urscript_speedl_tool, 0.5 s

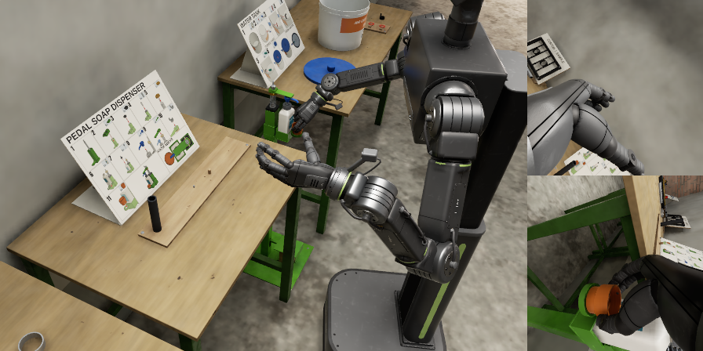R 159 1107 1518, -47 85 23, -44 0 -90, 37, tips 13 14 104, 20 64 105, 5 63 105, -8 36 47, -18 35 43. L 55 584 748, -46 -16 87, 88 6 47, 81, tips 13 10 103, 18 -89 104, 3 -89 105, -11 -90 102, -24 -88 86. Base. Camera 1934, 2 67 74, 100 -3 0

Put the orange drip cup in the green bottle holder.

speedl(in_tool([0.000, 0.003, 0.000, 0.00, 0.00, 0.00]), a=5) # right
rq_move(187) # right
set_thumb([0.000, 0.003, -0.001]) # right
set_index([0.000, 0.000, 0.000]) # right
set_middle([0.000, 0.000, 0.000]) # right
set_ring([0.000, 0.000, 0.000]) # right
set_little([0.000, 0.000, 0.000]) # right
speedl(in_tool([0.000, 0.000, 0.000, 0.00, 0.00, 0.00]), a=5) # left
rq_move(0) # left
set_thumb([0.000, 0.000, 0.000]) # left
set_index([0.000, 0.000, 0.000]) # left
set_middle([0.000, 0.000, 0.000]) # left
set_ring([0.000, 0.000, 0.000]) # left
set_little([0.000, 0.000, 0.000]) # left
set_base([0.000, 0.000, 0.000])
